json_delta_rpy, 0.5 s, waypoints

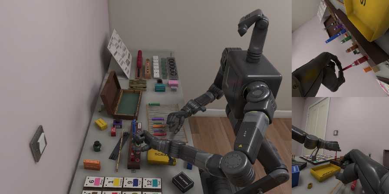R 348 64 82, 31 78 -55, 72 18 67, 11, tips 15 28 124, 15 65 126, 7 44 74, -10 41 66, -21 40 59. L 566 237 132, 95 26 -14, -27 96 -5, 0, tips 18 -37 106, 21 -53 108, 7 -45 63, -10 -43 56, -22 -42 51. Base. Camera 493 1087 980, 0 -83 -56, -100 -2 2

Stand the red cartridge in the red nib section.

{"right": {"position": {"x": -0.3, "y": -0.2, "z": 0.2}, "rotation": {"roll": 0.1, "pitch": 0.0, "yaw": 0.0}, "thumb": {"thumb_x": -0.2, "thumb_y": -0.2, "thumb_z": 0.0}, "index": {"index_x": 0.5, "index_y": -0.1, "index_z": -0.1}, "middle": {"middle_x": -0.1, "middle_y": -0.2, "middle_z": -0.7}, "ring": {"ring_x": -0.1, "ring_y": 0.1, "ring_z": -0.7}, "little": {"little_x": 0.3, "little_y": 0.0, "little_z": 0.0}}, "left": {"position": {"x": 0.1, "y": -0.3, "z": -4.9}, "thumb": {"thumb_x": 1.7, "thumb_y": -7.0, "thumb_z": -3.1}, "index": {"index_x": 0.1, "index_y": 7.5, "index_z": -5.0}, "middle": {"middle_x": 0.0, "middle_y": 0.0, "middle_z": -0.1}, "ring": {"ring_x": -0.2, "ring_y": -0.2, "ring_z": -0.1}, "little": {"little_x": 0.5, "little_y": 0.4, "little_z": 0.3}}, "base": {"forward": -0.1, "left": 0.0, "turn_left": 0.0}}
